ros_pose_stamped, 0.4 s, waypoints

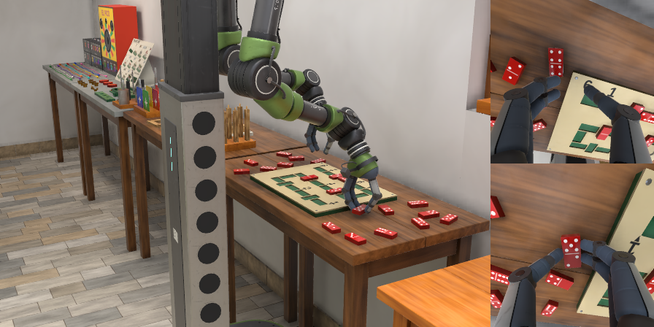R 297 -234 831, 0 0 -100, -42 91 0, 23, tips 0 -21 145, 12 20 147, -12 19 147. L 412 232 868, 0 -1 -100, 31 -95 1, 35, tips 0 27 145, 12 -26 147, -12 -26 147. Base. Camera -585 -1649 1452, 34 90 -29, 93 -36 -2
right_pose: {position: {x: 0.2970, y: -0.2339, z: 0.8311}, orientation: {x: -0.215, y: 0.977, z: -0.002, w: 0.000}}
right_gripper: {position: 0.0233}
right_thumb: {thumb_x: 0.0000, thumb_y: -0.0210, thumb_z: 0.1453}
right_index: {index_x: 0.0115, index_y: 0.0196, index_z: 0.1467}
right_middle: {middle_x: -0.0115, middle_y: 0.0191, middle_z: 0.1467}
left_pose: {position: {x: 0.4116, y: 0.2320, z: 0.8680}, orientation: {x: 0.987, y: 0.158, z: 0.000, w: 0.003}}
left_gripper: {position: 0.0354}
left_thumb: {thumb_x: 0.0000, thumb_y: 0.0268, thumb_z: 0.1454}
left_index: {index_x: 0.0115, index_y: -0.0258, index_z: 0.1468}
left_middle: {middle_x: -0.0115, middle_y: -0.0256, middle_z: 0.1468}
base: {forward: 0.0000, left: 0.0000, turn_left: 0.000}

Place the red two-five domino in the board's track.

right_pose: {position: {x: 0.2608, y: -0.1439, z: 0.8680}, orientation: {x: -0.472, y: 0.882, z: -0.002, w: 0.001}}
right_gripper: {position: 0.0076}
right_thumb: {thumb_x: 0.0000, thumb_y: -0.0120, thumb_z: 0.1421}
right_index: {index_x: 0.0115, index_y: 0.0134, index_z: 0.1443}
right_middle: {middle_x: -0.0115, middle_y: 0.0118, middle_z: 0.1446}
left_pose: {position: {x: 0.4199, y: 0.2581, z: 0.8637}, orientation: {x: 0.986, y: 0.167, z: -0.001, w: -0.002}}
left_gripper: {position: 0.0351}
left_thumb: {thumb_x: 0.0000, thumb_y: 0.0264, thumb_z: 0.1454}
left_index: {index_x: 0.0115, index_y: -0.0256, index_z: 0.1468}
left_middle: {middle_x: -0.0115, middle_y: -0.0257, middle_z: 0.1467}
base: {forward: -0.0001, left: 0.0000, turn_left: 0.000}
